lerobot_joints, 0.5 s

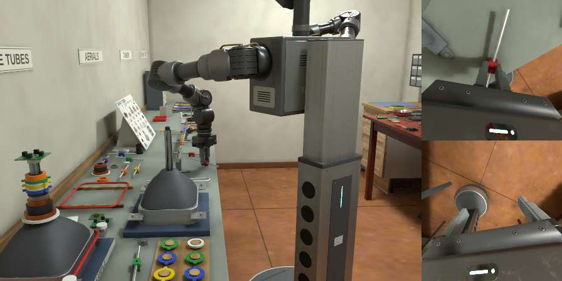R joints 136 53 -128 132 -74 20 156, 398 -358 313, 0 -1 -100, 11 -99 1, 110. L joints 84 26 -118 109 -62 -15 0, 431 194 30, 0 0 -100, 15 -99 0, 17. Torso joints 753. Base. Camera -982 1067 516, 82 -53 -23, -54 -84 -2
{"right_j1.pos": 136.2, "right_j2.pos": 52.6, "right_j3.pos": -127.7, "right_j4.pos": 131.5, "right_j5.pos": -73.6, "right_j6.pos": 20.3, "right_j7.pos": 156.2, "right_grip.pos": 100, "left_j1.pos": 83.8, "left_j2.pos": 25.8, "left_j3.pos": -118.1, "left_j4.pos": 109.5, "left_j5.pos": -62.2, "left_j6.pos": -15.0, "left_j7.pos": -0.1, "left_grip.pos": 15, "t1.pos": 752.9, "forward.pos": 0.0, "left.pos": 0.0, "turn_left.pos": 0.0}

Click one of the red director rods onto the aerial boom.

{"right_j1.pos": 136.1, "right_j2.pos": 52.5, "right_j3.pos": -127.7, "right_j4.pos": 131.5, "right_j5.pos": -73.6, "right_j6.pos": 20.1, "right_j7.pos": 156.2, "right_grip.pos": 100, "left_j1.pos": 94.7, "left_j2.pos": 27.9, "left_j3.pos": -113.7, "left_j4.pos": 114.5, "left_j5.pos": -68.5, "left_j6.pos": -5.0, "left_j7.pos": 14.9, "left_grip.pos": 0, "t1.pos": 753.8, "forward.pos": 0.1, "left.pos": 0.0, "turn_left.pos": 0.0}
